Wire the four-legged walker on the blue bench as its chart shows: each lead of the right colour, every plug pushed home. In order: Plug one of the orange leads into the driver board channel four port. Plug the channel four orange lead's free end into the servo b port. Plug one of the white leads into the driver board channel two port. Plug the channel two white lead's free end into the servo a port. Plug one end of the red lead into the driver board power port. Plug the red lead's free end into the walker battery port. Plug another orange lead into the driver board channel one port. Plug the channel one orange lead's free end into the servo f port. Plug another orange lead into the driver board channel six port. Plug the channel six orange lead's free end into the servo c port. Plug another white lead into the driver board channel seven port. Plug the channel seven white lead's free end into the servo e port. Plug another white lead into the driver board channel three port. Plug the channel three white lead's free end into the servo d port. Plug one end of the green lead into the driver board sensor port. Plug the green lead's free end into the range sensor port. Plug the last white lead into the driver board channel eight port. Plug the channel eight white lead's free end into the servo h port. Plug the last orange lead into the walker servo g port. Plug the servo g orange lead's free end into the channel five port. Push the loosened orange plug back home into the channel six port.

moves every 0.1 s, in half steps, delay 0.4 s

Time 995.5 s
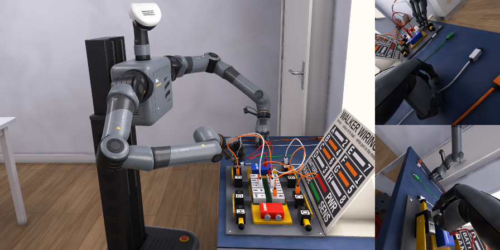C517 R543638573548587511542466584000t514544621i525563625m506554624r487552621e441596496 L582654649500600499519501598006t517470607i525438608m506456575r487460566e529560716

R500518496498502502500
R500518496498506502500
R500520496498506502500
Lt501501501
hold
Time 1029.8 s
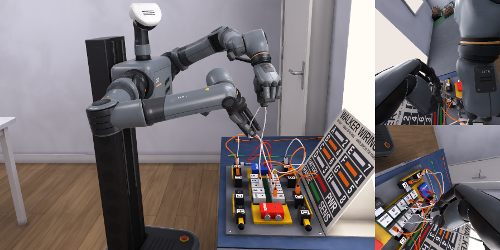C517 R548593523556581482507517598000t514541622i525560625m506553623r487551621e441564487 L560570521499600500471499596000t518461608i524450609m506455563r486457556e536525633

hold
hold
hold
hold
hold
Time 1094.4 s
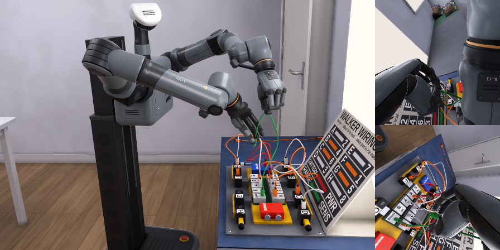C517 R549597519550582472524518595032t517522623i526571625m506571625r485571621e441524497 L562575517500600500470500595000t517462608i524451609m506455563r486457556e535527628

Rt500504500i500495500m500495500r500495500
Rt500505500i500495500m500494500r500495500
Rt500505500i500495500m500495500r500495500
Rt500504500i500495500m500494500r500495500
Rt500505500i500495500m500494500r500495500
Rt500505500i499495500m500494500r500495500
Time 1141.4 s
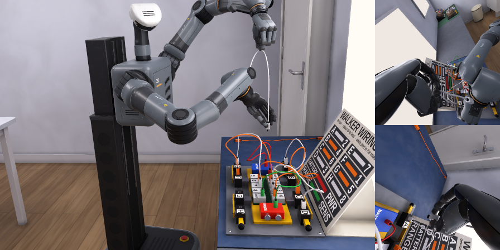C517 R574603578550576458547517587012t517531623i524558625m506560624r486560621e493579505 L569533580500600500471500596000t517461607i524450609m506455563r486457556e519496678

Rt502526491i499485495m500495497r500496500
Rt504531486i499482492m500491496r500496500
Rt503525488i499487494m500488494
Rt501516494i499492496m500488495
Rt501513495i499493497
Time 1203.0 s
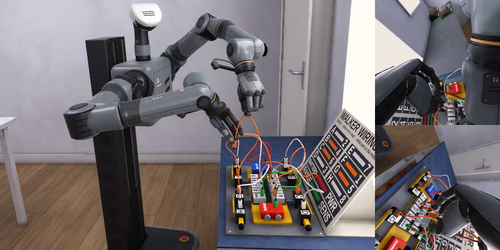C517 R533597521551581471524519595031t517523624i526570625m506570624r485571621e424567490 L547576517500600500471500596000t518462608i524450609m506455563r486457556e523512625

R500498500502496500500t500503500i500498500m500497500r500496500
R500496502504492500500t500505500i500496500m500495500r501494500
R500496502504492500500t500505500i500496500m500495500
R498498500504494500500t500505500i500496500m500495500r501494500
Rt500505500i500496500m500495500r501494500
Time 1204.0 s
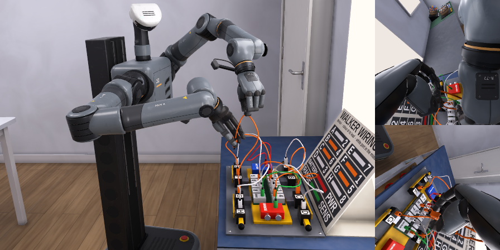C517 R535599520553582477518516597017t517530624i525565625m506563625r486562621e425569490 L547576517500600500471500596000t518462608i524450609m506455563r486457556e523512625

Rt501512496i500494498m500497498r500499500
Rt503524490i499488495m500495496
Rt504532485i499483492m500492495
Rt505528487i499482492m500493497
Rt506525489i498480492r500499500
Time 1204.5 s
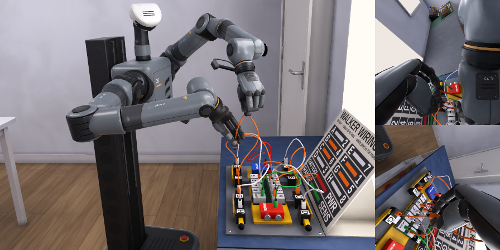C517 R535599520553582477518516597008t517533624i525560625m506557625r487554621e425569490 L547576517500600500471500596000t518462608i524450609m506455563r486457556e523512625

Rt507523489i498479491
hold
hold
hold
hold
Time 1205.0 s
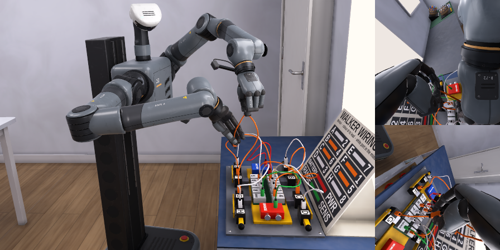C517 R535599520553582477518516597000t514541621i525561625m506555623r487554621e425569490 L547576517500600500471500596000t518462608i524450609m506455563r486457556e523512625

hold
hold
hold
Rt508523489
hold
hold
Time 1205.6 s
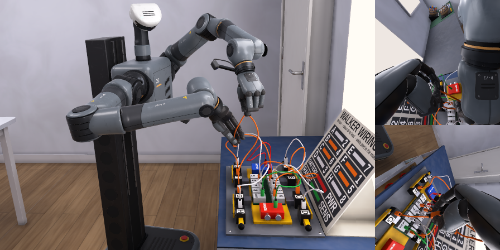C517 R535599520553582477518516597000t515541621i525561625m506554623r487553621e425569490 L547576517500600500471500596000t518462608i524451609m506455563r486457556e523512625

hold
Li499510492
hold
Rt508523489i498478490
hold
hold
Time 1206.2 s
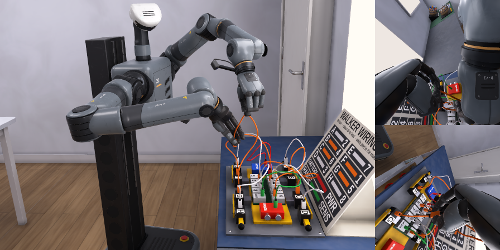C517 R535599520553582477518516597000t516541622i525561625m506554623r487553621e425569490 L547576517500600500471500596000t518462608i524451609m506455563r486457556e523512625

hold
hold
hold
hold
hold
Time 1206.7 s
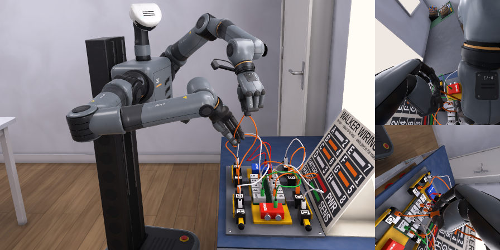C517 R535599520553582477518516597000t516541622i525561625m506553623r487553621e425569490 L547576517500600500471500596000t518462608i524451609m506455563r486457556e523512625

hold
hold
Lt501488494
R500500502i498477489m500497498
hold
R500500500
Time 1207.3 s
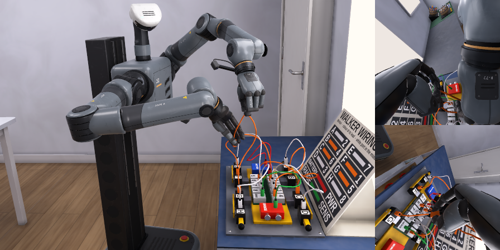C517 R535599520553582477518516597000t516540622i525561625m506553623r487553621e425569490 L547576517500600500471500596000t518462608i524451609m506455563r486457556e523512625

hold
hold
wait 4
Rt508523490i498476489
hold
hold
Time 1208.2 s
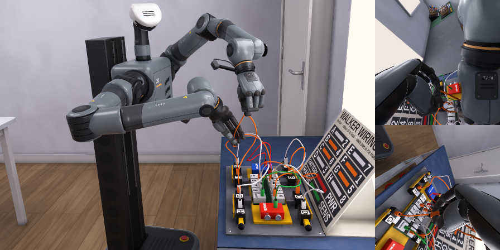C517 R535599520553582477518516597000t516541622i525561625m506553623r487553621e426569490 L547576517500600500471500596000t518462608i524451609m506455563r486457556e523512625

hold
hold
hold
hold
hold
hold
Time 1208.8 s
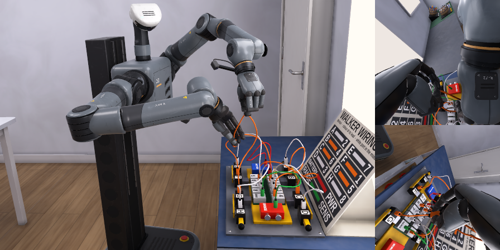C517 R535599520553582477518516597000t517540622i525561625m506553623r487553621e426569490 L547576517500600500471500596000t518462608i524451609m506455563r486457556e523512625

hold
hold
hold
Rm500498499
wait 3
Lt501491495i500507494m500500501r500500501
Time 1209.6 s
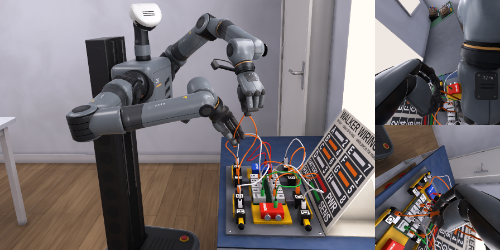C517 R535599520553582477518516597000t517540622i525561625m506553623r487553621e426569490 L547576517500600500471500596000t518462608i524451609m506455563r486457556e523512625

Lt500499498i500498498m500501505r500501505
Lt499506499i501489499m500501510r501504507
Lt500508500i501488500m500501509r500503507
Lt500508501i501490501m500500506r500500506
Lm500500503r500499504
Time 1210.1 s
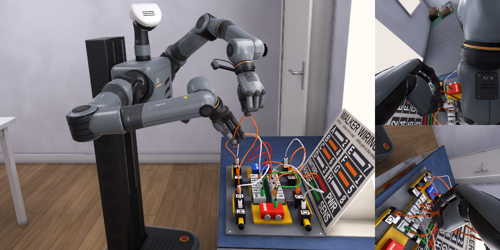C517 R535599520553582477518516597000t517540622i525561625m506553623r487553621e426569490 L547576517500600500471500596000t518462608i524450609m506455564r486457557e523512625

hold
hold
hold
hold
Ri498475488m500499499
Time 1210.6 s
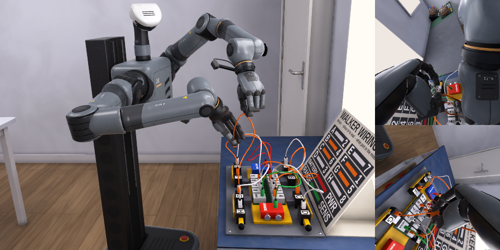C517 R535599520553582477518516597000t517540622i525561625m506553623r487553621e426569490 L547575517500600500471500596006t517470608i525437609m506456575r487460566e523512625

hold
R500506504506502500500 L501496514
R500518506516508501500 L503488534
R500528508522512501500 L506478556e496458548
R500532510526512501500 L509472574e494450562
R498534512530514501500 L509470588e493450574
R498538512532514501500 L510470596e491454584
R500542512530514499500 L510472602
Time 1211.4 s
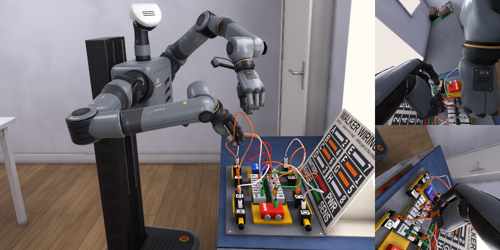C517 R535602521551584481522508597000t517540622i525561625m506553623r487553621e425571490 L547574522500600500471500596007t517470608i525437609m506456575r487460567e523509629

R503546514530514499500 L508478606
R505556516522512501500 L508486610
R507566518512506502500 L508494608
R515568521506502500500 L508502608
R523564523t507522490i498474488m500499500e521540513 L508504608
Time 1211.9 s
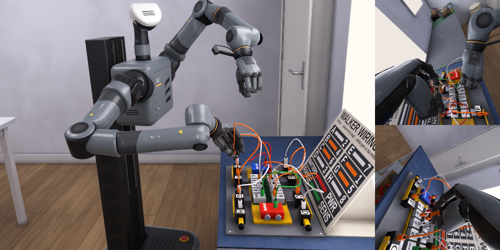C517 R535613525550587499535481592000t517540622i525561625m506553623r487553621e421583494 L549566547500600499471501596007t517470608i525437609m506456575r487460567e521496651

R533548525 L508504610e488520601
R545530526i498475488 L506506610e484528601
R547514524t506515494i498479491m500502501 L508506610e476532597
R539506519t506514495i498480491 L506506610e478548599
R522502511t502519492i499485495m500496498r500499500 L506504608e482568603
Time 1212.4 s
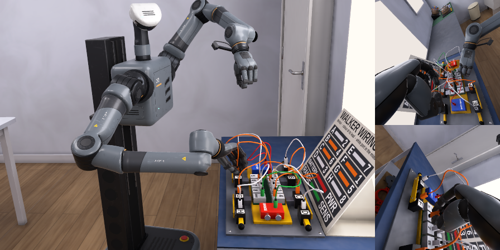C517 R540630531549587506539472588001t517540622i525561625m506553623r487553621e422594499 L551566577500600499471501596007t517470608i525437609m506456575r487460567e519495679

R508500504 L506504608e476578597
L508506600e471576581
L507504586e468566563
R500500500 L505504568e472550545
Rt505519492i499483494 L504502552e479538529
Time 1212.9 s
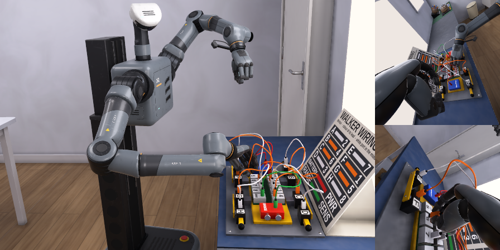C517 R549633536549587505538473588001t516540622i525561625m506554624r487552621e433599499 L552567607500600498471502596007t517470608i525437609m506456575r487460567e513507708

L503502532
Rt505520491m500495497 L502502512
L502500502
Rt505522490i499482493
Rm500494498
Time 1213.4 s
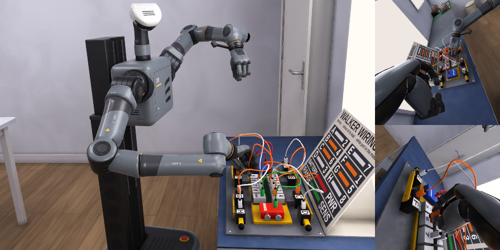C517 R549633536550587505538473588000t515541622i525561625m506554624r487552621e433599499 L553568626500600499471501596007t517470608i525437609m506456575r487460567e505524724

Rt505522490i498481493
R509500514m500494497
R519502529t506523489i498480492r500499500
R527504535500502500500t506524489m500493497
R531504533i498479492m500493497
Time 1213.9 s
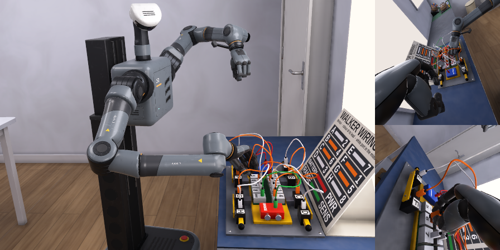C517 R549633536550587505538473588000t515542621i525561625m506554624r487552621e433599499 L553568627500600499471500596007t517470608i525437609m506456575r487460567e504525725

R535504527t506526487i498478491m500493496
R535504519m500492496
R524504511
hold
R506500504
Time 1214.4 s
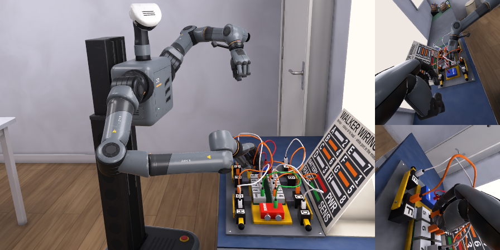C517 R556634544550587505539473588000t514542621i525561626m506554624r487547619e439600499 L553568627500600500471500596007t517470608i525437609m506456575r487460567e504525725

L502500502
hold
R506500502
hold
hold
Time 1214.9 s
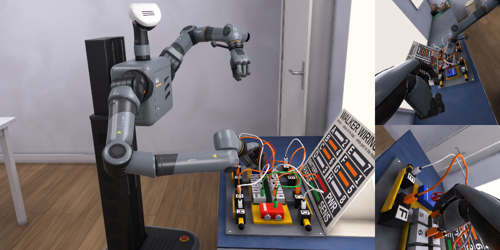C517 R559635545550587504540473588000t514542621i525561626m506554624r488541615e444601499 L553568626500600500471500596007t517470608i525437609m506456575r487460567e504525725

hold
R504500500 L502502500
hold
R498500498
R490500496
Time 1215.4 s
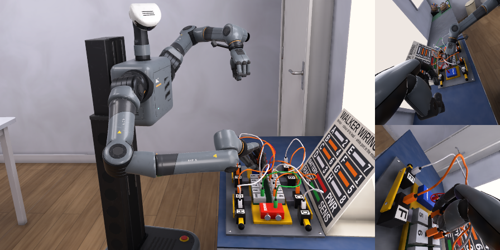C517 R559635545550587504540473588000t514542621i525561626m506554624r488541615e445601499 L553568627500600500471500596007t517470608i525437609m506456575r487460567e504525725

R480500495
R474500497
R474500499
R476496503
R484498503 L500500498
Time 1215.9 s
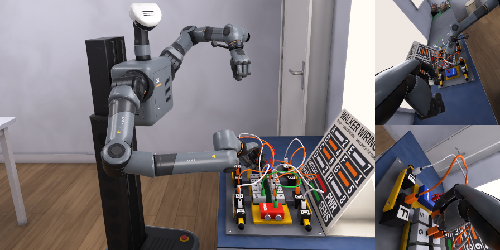C517 R558635545550586505539472588000t514543621i525561626m506554624r487547619e443601499 L553568627500600500471500596007t517470608i525437609m506456575r487460567e504525725

hold
hold
L500500502
hold
hold
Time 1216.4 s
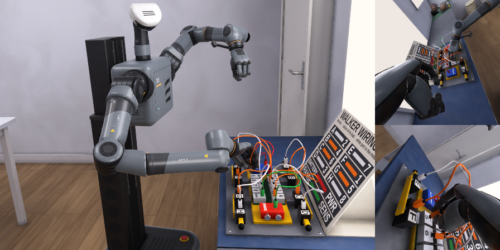C517 R552634545550587505539473588000t514543621i525561626m506554624r487551621e437599498 L553568627500600500471500596007t517470608i525437609m506456575r487460567e504525725

hold
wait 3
R510500502508502504500
R520500503516504507500
R524500501514502505500
R524502499508502504500
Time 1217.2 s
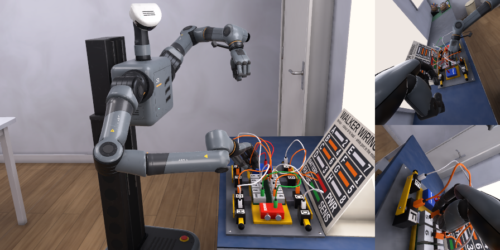C517 R552634545550587505539473588000t514543621i525561626m506554624r487551621e437599498 L553569627500600500471500596007t517470608i525437609m506456575r487460567e504525725

R522504497
R520502497502500500500
R512500498
R504500500
hold
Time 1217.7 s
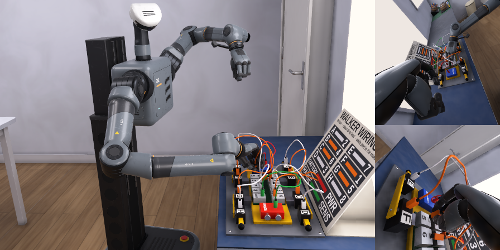C517 R557635545546588512542466584000t514543621i525561626m506554624r487551621e442602500 L553569627500600500471500596007t517470608i525437609m506456575r487460567e504525725

hold
hold
R500504498
R500508498
R500508500500502500500
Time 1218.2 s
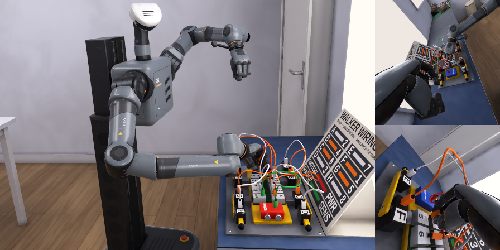C517 R560635545546588513542466584000t514543621i525561626m506554624r487551621e445603500 L553569627500600500471500596007t517470608i525437609m506456575r487460567e504525725

R500508502
R498508502
R500508500
R500506498
R500506500
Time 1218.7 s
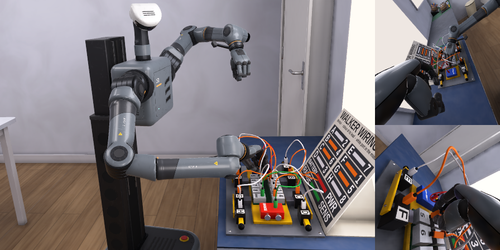C517 R560636545546588513543466584000t514543621i525561626m506554624r487551621e445604501 L553569627500600500471500596007t517470608i525437609m506456575r487460567e504525725

R500506500
hold
hold
R500508498500502502500
R500514498500506502500
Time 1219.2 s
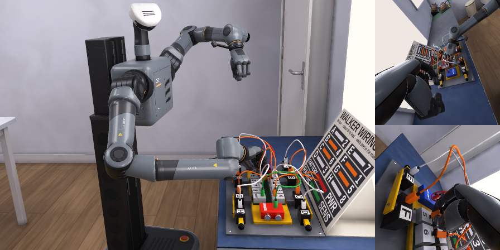C517 R560638545546588513543465584000t514543621i525561626m506554624r487551621e444604501 L553568627500600500471500596007t517470608i525437609m506456575r487460567e504525725

R500516498498506500500
R500518498498504500500
R500520496498500502500
R500520494498494502500
R502520494500490502500
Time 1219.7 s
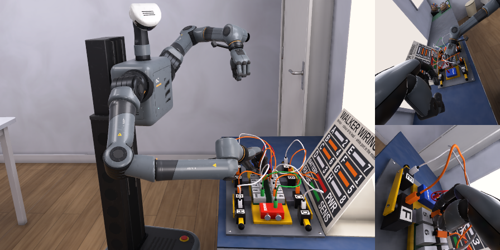C517 R560638545547588512545465582000t514543621i525562626m506554624r487551621e444604501 L553568627500600499471500596007t517470608i525437609m506456575r487460567e504525725

R502518496500490502500
R502520496498494502500
R500520496
R500520496498504502500 L504500498
R500516496498508502500
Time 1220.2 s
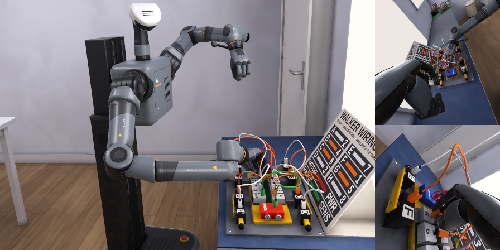C517 R559639545547587514541464584000t514544621i525562626m506554624r487551621e444605502 L553568627500600499471500596007t517470608i525437609m506456575r487460567e504525725

R500518496
R500520494498502502500
hold
hold
R502508496500500502500t507522489m500491496
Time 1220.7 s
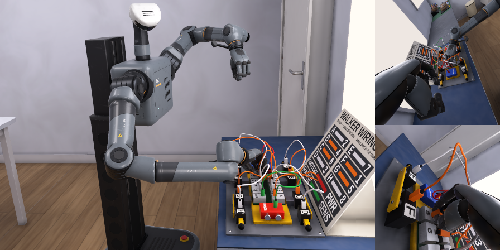C517 R560640545547588513543465583000t513544620i525563626m506555624r487551621e444605502 L553568627500600499471501596007t517470608i525437609m506456575r487460567e504525725

R500512494498500502500t506513494i499483494m500497497r500505501
Rt504494501i500497498m500507500r499509500
R500510494t502481503i501506499m500509500r498518500
R500508494t502477504i501506499m500511501
R498504496t503474504i501505499m500513500r499510500
R494498498t503473504m500507500r500505500
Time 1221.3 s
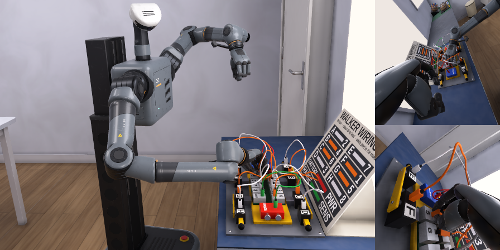C517 R559640545546588513543465583000t514545620i525564626m506556624r487553621e444605502 L553568627500600499471500596007t517470608i525437609m506456575r487460567e504525725

R488490498t503476503i500501500
R480482499t502478502r500501500
R474476499t501483501i500499500m500499500r500499500
R474476495t500491501r500499500
R472478491t498507501
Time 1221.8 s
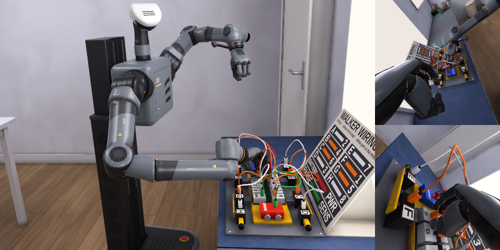C517 R559638545546588513543465583024t518530622i526571624m506571624r485571621e444604501 L553568627500600499471500596007t517470608i525437609m506456575r487460567e504525725

R471484485t498512500m500497499
R475492479t499512499
R485496475
R491498478
R496502488
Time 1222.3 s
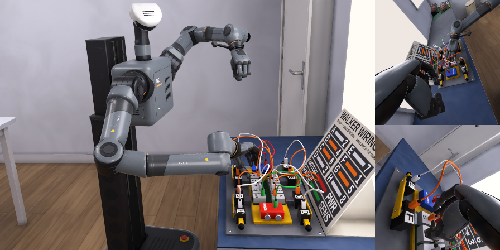C517 R552632543546588512544466583040t518514624i526570624m506571625r485570621e437600499 L554568627499600499471500596007t517470608i525437609m506456575r487460567e504525725

R498500496m500501500
hold
hold
hold
L511502476t500498500
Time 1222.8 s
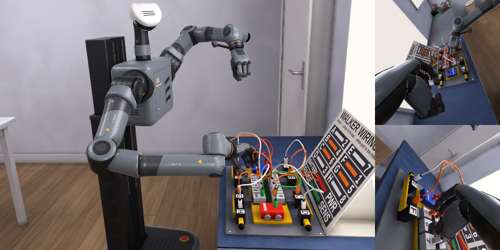C517 R549632538546588512543466583030t517523623i526570624m506570624r485571621e433598498 L554568627500600500471500596007t517470608i525437609m506456575r487460567e504525725

L524502451t500495499i500503499m500500499r500500499
L533504431t500498500i500502500m500499500r500501500
L541506418t500498499i500502499m500500499r500500499
L543506412t501494498i500505498m500500497r500500497
L545504408t501491496i499508496
L547504406t500502501i500499501m500500501r500500501
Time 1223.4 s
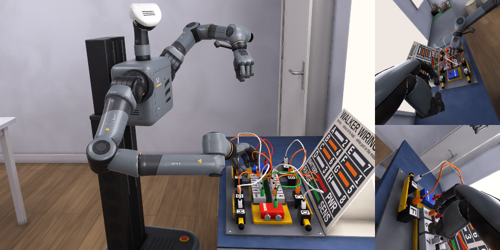C517 R548632539546588512543466583031t517523623i526570624m506570624r485570621e433598498 L557569620499600500471500596003t517467607i525438608m506456575r487460566e508521721

L547506406m500500503
L547506406e545490408
L545508406r500500501
L543516406
L539524406498502498500
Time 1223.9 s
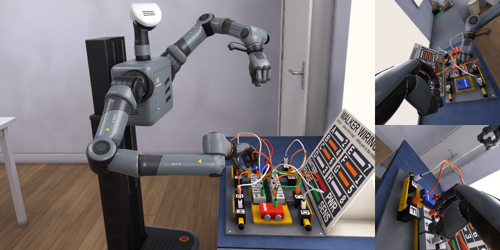C517 R549632539546588512544466583031t517523623i526570624m506570624r485570621e433598498 L570570595499600501471499596000t518463606i525443607m506456573r487460565e525512699

L533536409498504498500
L529548413498506498500
L525556415498506498500
L521560417500506498500
L517564419500508498500
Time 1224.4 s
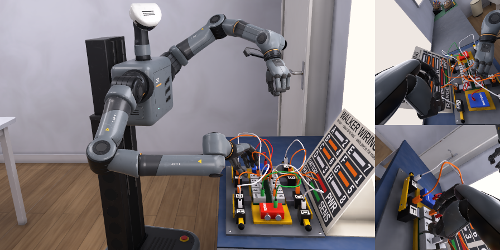C517 R549632538546588512544466583031t517523623i526570624m506570624r485570621e433598498 L581575569499600500472499596003t518468608i525439608m506456575r487460567e537513672

L515568423498508498500
L514576433498506498500
L510584444
L504592456498502498500
L499594468
